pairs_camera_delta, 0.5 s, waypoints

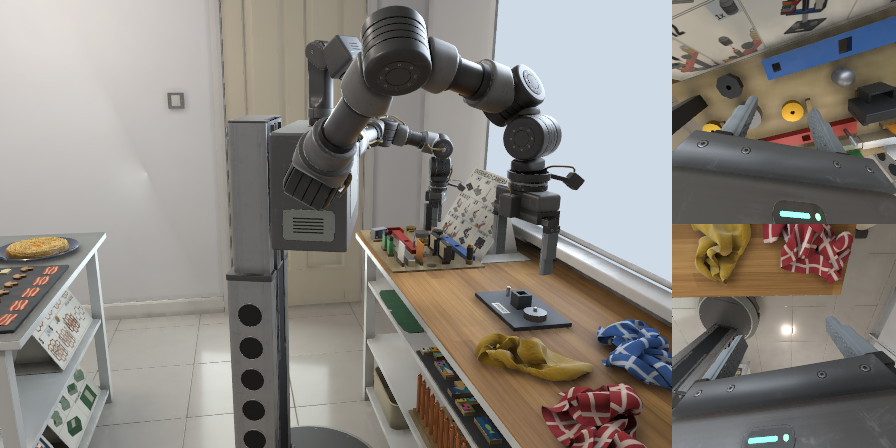R 323 57 981, 0 97 26, 38 24 -89, 110. L 380 -11 2121, -1 97 26, -34 24 -91, 71. Base. Camera 629, 0 -97 -26

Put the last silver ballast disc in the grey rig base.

R: position x=+0 y=+0 z=+0 | L: position x=-41 y=+5 z=+84 rotation rx=+0.4 ry=-0.1 rz=+0.0 | base forward=+0 left=+0 turn_left=+0.0
